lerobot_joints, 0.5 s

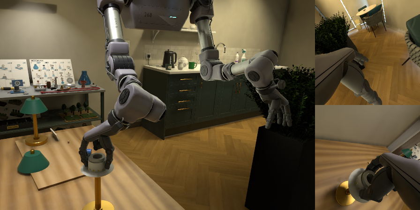R joints 25 0 57 -27 -106 130, 461 -369 943, 1 0 -100, -68 -74 0, 45, tips 13 16 124, 23 76 125, 5 76 125, -12 43 55, -28 40 51. L joints 19 2 92 146 101 -91, 535 282 1016, 19 -4 -98, 8 -100 5, 96, tips 15 12 123, 26 -105 124, 5 -106 125, -16 -106 122, -40 -102 103. Torso joints 660. Base. Camera 1093 -501 1303, -86 43 -27, 43 90 5
{"right_j1.pos": 25.0, "right_j2.pos": 0.3, "right_j3.pos": 56.9, "right_j4.pos": -27.4, "right_j5.pos": -106.5, "right_j6.pos": 130.3, "right_grip.pos": 47, "right_thumb_x.pos": 13.5, "right_thumb_y.pos": 16.3, "right_thumb_z.pos": 124.3, "right_index_x.pos": 23.1, "right_index_y.pos": 75.7, "right_index_z.pos": 125.3, "right_middle_x.pos": 5.0, "right_middle_y.pos": 76.2, "right_middle_z.pos": 125.1, "right_ring_x.pos": -11.8, "right_ring_y.pos": 42.7, "right_ring_z.pos": 55.4, "right_little_x.pos": -27.6, "right_little_y.pos": 39.7, "right_little_z.pos": 50.8, "left_j1.pos": 18.7, "left_j2.pos": 1.8, "left_j3.pos": 91.5, "left_j4.pos": 146.4, "left_j5.pos": 100.9, "left_j6.pos": -91.2, "left_grip.pos": 100, "left_thumb_x.pos": 15.0, "left_thumb_y.pos": 12.0, "left_thumb_z.pos": 123.1, "left_index_x.pos": 25.9, "left_index_y.pos": -105.4, "left_index_z.pos": 124.4, "left_middle_x.pos": 5.0, "left_middle_y.pos": -106.2, "left_middle_z.pos": 125.3, "left_ring_x.pos": -16.1, "left_ring_y.pos": -106.4, "left_ring_z.pos": 121.7, "left_little_x.pos": -39.7, "left_little_y.pos": -102.0, "left_little_z.pos": 103.2, "t1.pos": 659.7, "forward.pos": 0.0, "left.pos": 0.0, "turn_left.pos": 0.0}

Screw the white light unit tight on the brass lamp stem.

{"right_j1.pos": 28.7, "right_j2.pos": 1.3, "right_j3.pos": 51.9, "right_j4.pos": -22.2, "right_j5.pos": -109.6, "right_j6.pos": 139.0, "right_grip.pos": 53, "right_thumb_x.pos": 13.8, "right_thumb_y.pos": 12.3, "right_thumb_z.pos": 124.3, "right_index_x.pos": 23.2, "right_index_y.pos": 80.0, "right_index_z.pos": 125.3, "right_middle_x.pos": 5.0, "right_middle_y.pos": 79.5, "right_middle_z.pos": 124.9, "right_ring_x.pos": -11.5, "right_ring_y.pos": 41.9, "right_ring_z.pos": 56.0, "right_little_x.pos": -27.4, "right_little_y.pos": 39.7, "right_little_z.pos": 50.7, "left_j1.pos": 18.8, "left_j2.pos": 1.9, "left_j3.pos": 91.5, "left_j4.pos": 146.5, "left_j5.pos": 101.0, "left_j6.pos": -91.3, "left_grip.pos": 100, "left_thumb_x.pos": 15.0, "left_thumb_y.pos": 11.9, "left_thumb_z.pos": 123.1, "left_index_x.pos": 25.9, "left_index_y.pos": -105.4, "left_index_z.pos": 124.4, "left_middle_x.pos": 5.0, "left_middle_y.pos": -106.2, "left_middle_z.pos": 125.3, "left_ring_x.pos": -16.1, "left_ring_y.pos": -106.4, "left_ring_z.pos": 121.6, "left_little_x.pos": -39.7, "left_little_y.pos": -102.0, "left_little_z.pos": 103.2, "t1.pos": 659.7, "forward.pos": 0.0, "left.pos": 0.2, "turn_left.pos": 0.0}
